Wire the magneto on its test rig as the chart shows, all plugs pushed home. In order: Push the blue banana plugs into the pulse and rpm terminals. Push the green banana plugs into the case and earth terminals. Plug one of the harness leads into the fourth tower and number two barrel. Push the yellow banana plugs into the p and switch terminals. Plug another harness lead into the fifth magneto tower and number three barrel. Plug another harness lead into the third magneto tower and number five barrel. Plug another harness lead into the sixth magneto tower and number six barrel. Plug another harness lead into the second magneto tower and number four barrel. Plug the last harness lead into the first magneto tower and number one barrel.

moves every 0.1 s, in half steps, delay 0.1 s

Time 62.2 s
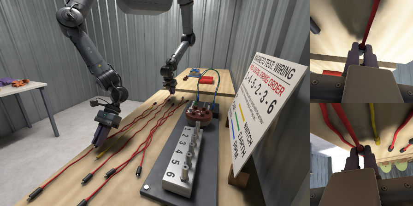C522 R442587365465573442585499447013e413476424 L535588519527586544414501551013e567492555

R522468495513516479500 L474450456473476504500
R529470494513518479500 L471446443471478503500
R539472494513518479500 L471444430471478503500
R545474494514516476500 L471446420471478503500
R546476496514516476500 L470446416472478500500
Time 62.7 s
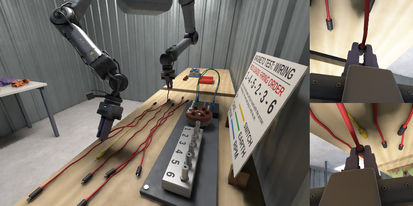C522 R450579363473586457574490434013e407475426 L528573504516596524405508530013e573489558

R547476495512516477500 L472448412472478500500
R551478497512516477500 L476450408470480499500
R553482498511516475500 L477452405470480499500
R551484497511516475500 L481454402470480499500
R554484497511516475500 L481456402472480497500
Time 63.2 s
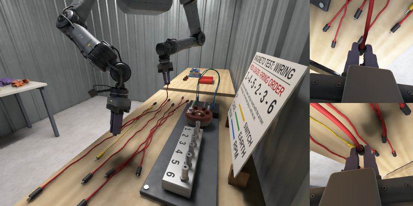C522 R462573362487594469561483423013e411478427 L521560482514599502401514509013e580492540

R557484497509516477500 L487458402472480494500
R557484497508516475500 L491462401471480493500
R556486498508516475500 L494466401471480493500
R557488500508516475500 L497468402471480493500
R558488499508516475500 L502470405471478493500
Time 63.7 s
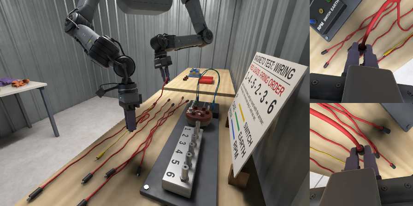C522 R479568362507598479542478412013e419481428 L517548451523594475403518482013e583491512

R558488499508516475500 L508474406471478493500
R558488499508518475500 L512478405472478492500
R557490500508518475500 L515480408474478490500
R560490500508518475500 L520486411474478490500
R558492501507518476500 L526490412474476490500
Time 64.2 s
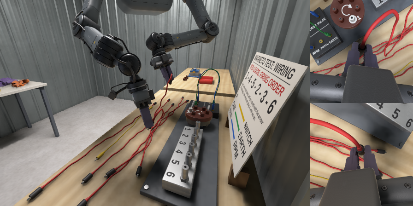C522 R496565361527595484521478405013e426483428 L520541425538583458412518457013e581484488

R561492502507518476500 L532496416477476491500
R561494502507518476500 L536500421477474491500
R561494502507518476500 L544508428477474491500
R559494503507520476500 L552514434480474491500
R560496507507520476500 L561524448480472491500
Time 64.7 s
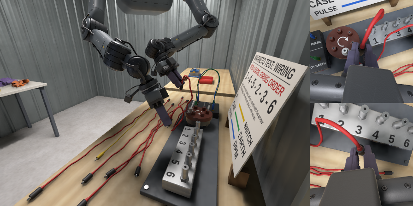C522 R513563361545588483499482402013e434485431 L531542403556568452427513433013e574477473

R560498507507520476500 L568534460481470492500
R558500507505520478500 L576544479482472494500
R556502508505522478500 L580552499483472496500
R554504512506522479500 L577558522486474496500
R550506513508522481500 L569554534489478496500
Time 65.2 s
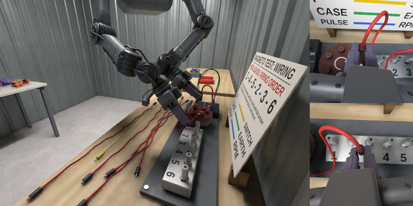C522 R529563364559577478476491403013e442488436 L551553396573556460450504414013e567478472

R543508514508522481500 L553544536493482498500
R533508515506520482500 L537532532494488499500
R518506509504512489500 L518518519
hold
hold
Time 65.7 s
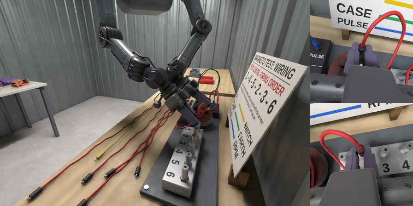C522 R538565367566570472460500408013e447491443 L562562404578553466460500408013e567482477

hold
hold
R501506502 L501510502500498500500
R503512500 L501518502501498502500
R501514502 L498516501
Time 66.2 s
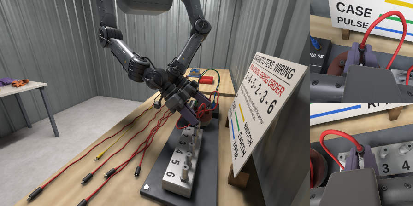C522 R538566367566570472460500408013e448491442 L562564404578553467461500408013e566482477

R500512500 L500512500
R498512501 L500510500
R498512504 L498510501
R498514504500500503500 L500512503501500502500
R497516505 L500512503503500503500
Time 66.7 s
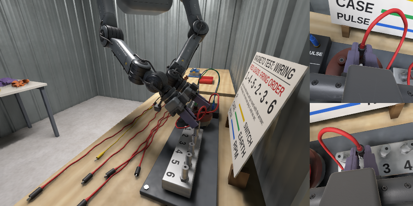C522 R538569367566570471460500408013e449490442 L562567404578553467461500408013e563483477

R495520507503498503500 L501514504
R492524509 L499516506501502504500
R490524510502500506500 L501518507
R492524512 L501516507503500503500
R490526513
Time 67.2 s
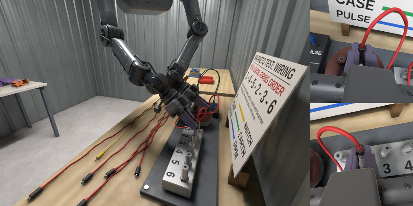C522 R538570367566570472461499408013e450489441 L562568404577554467461500408013e562484478

hold
hold
R495514507503500503500 L501508504503500503500
R500504503500500500510 L500504503501500502510
R501500502500500500509 L500502500500500500509
hold
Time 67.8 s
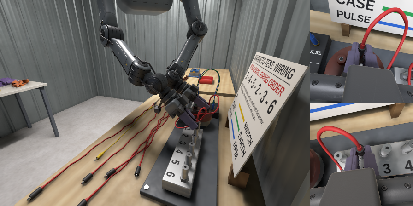C522 R538570367566569472461500408013e450490441 L562568404578554467461500408013e561484478

hold
hold
R499500498
L497498500
R493492501 L493492504
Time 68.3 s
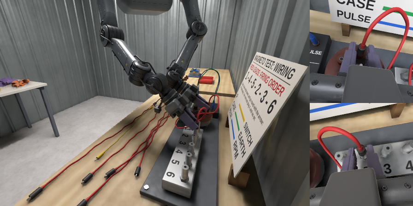C522 R538570367566569472461500408022e450490441 L562568404578554467461500408022e561484478

R487480506 L485484507
R478470511 L475474510
R472464513498498501500 L465470514503500500500
R470472504494488508500 L455480508508506501500
R472482494487480516500 L446492503515514503500
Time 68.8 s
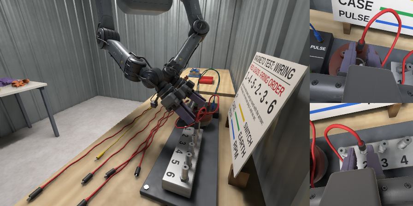C522 R534564369566570471461499408022e443493446 L557563406577554468461501408022e563483477

R469488487485478520500 L433496506521518503500
R464494491485476520500 L423496514522518505500
R460496489487476519500 L416496520521518506500
R459496487488476520500 L417496525521520506500
R461496488487476521500 L421496534521520506500
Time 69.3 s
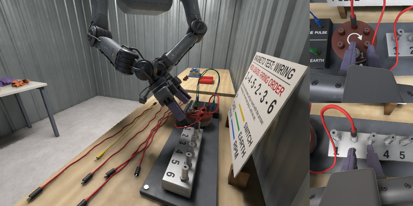C522 R525561367560576475481483403022e435491440 L540561408571562467448513416022e559483476

R463496489487476521500 L426496540522518508500
R464496491488476520500 L432496546520518509500
R466496490488478520500 L438496548519520510500
R468496493487478521500 L449496555520520512500
R470494491487476521500 L457498561522518511500
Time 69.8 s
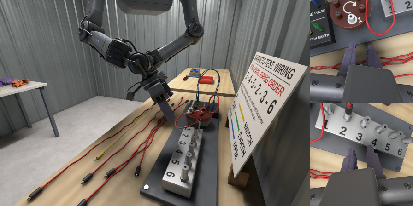C522 R513560363548585477510469406022e428487434 L517559420558575468430525433022e557486480

R472494492489476522500 L465500565522516511500
R472494492489478522500e494490487 L471500568520516512500
R475494495488478523500 L481502575520516515500
R476496499488478523500 L487506578520516515500
R476494496488478523500 L495514576520514515500
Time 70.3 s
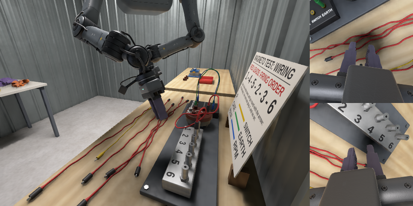C522 R506558361536590476535463414022e425483429 L508559437545586474418528449022e563491491

R479496497488478523500 L502520566520512515500
R484500500488480523500 L505526547519512513500
R487504503487482521500 L509528529517508512500
R493502501492488512500 L505518512509504508500
R498502501498496504500
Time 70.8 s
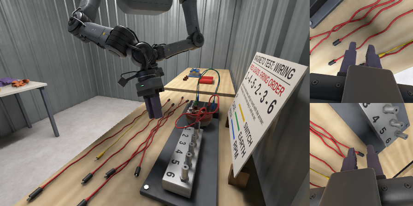C522 R500557361519593470562464430022e423480426 L508565455529595488409523466022e567496509

hold
hold
B500500499
L500500500 B500500490
B500500474
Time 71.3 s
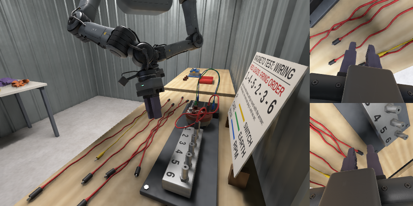C522 R500558361518593469563465431022e423480426 L508566455527595489408522467022e567496510

B500499457
B500499445
B500499439
B500500440
B500500446
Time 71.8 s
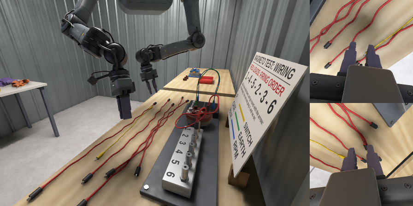C522 R471558362512593466549465420022e409480438 L497566452525595484404522485022e565496497

B500500458
B500500474
hold
hold
B500500500
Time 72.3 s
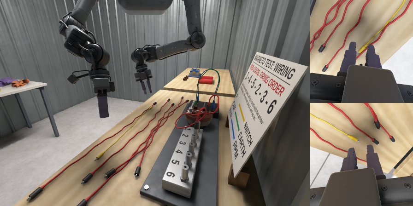C522 R454558365508593465540465415022e400480449 L490566452523595481403523496022e563496487

R500506500e500506500 L500506500e500506500
R498522501e500522500 L498522501e500522500
R500538500e500536500 L500538500e500536500
R500546500e500542500 L500544500e500542500
R500542500e500542500 L500544500e500542500
